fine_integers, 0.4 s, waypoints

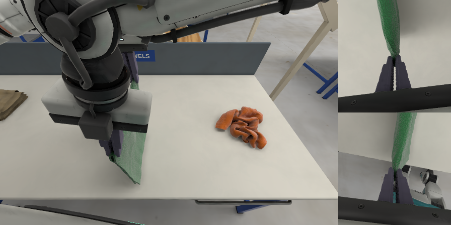R 266 153 1077, -3 20 -98, 14 -97 -21, 6. L 531 195 1077, 13 2 -99, -16 99 0, 6. Base. Head 9 49. Camera 147 12 1361, 65 10 -75, 15 -99 0
26589,15322,107745,-29264,-2153,219,573,53051,19452,107718,-2348,29972,172,587,0,0,0,1515,8506

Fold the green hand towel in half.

26651,14821,104065,-29670,-2216,159,694,53089,18966,104020,-2340,29967,170,712,-8,0,3,1509,8506
